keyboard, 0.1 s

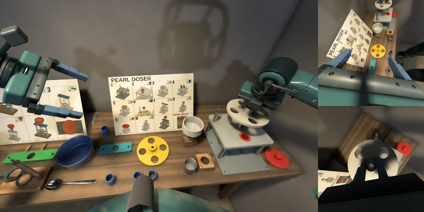R 356 344 374, 27 89 35, 77 1 -63, 29. L -210 206 275, 66 67 34, 15 32 -93, 110. Base. Camera 578, 0 67 74, 100 0 0

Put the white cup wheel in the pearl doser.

R> x11
